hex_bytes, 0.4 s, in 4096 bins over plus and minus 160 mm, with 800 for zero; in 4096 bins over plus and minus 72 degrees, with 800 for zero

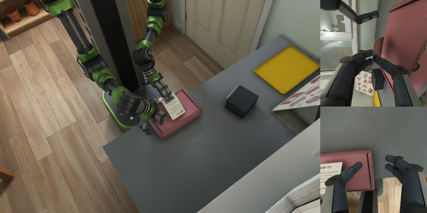R -115 999 493, 9 98 -15, -83 0 -56, 52, tips 0 -35 145, 12 35 147, -12 34 147. L -53 988 638, 54 21 -81, -12 98 18, 0, tips 0 6 144, 12 -7 146, -12 -7 146. Base. Camera 1845, -8 86 51, 100 9 0

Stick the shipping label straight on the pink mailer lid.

8027B47FE8008008009AD80081B8008007C97FD8007DE80080581F8087FF807802FFF800800800800800800800800800800800800
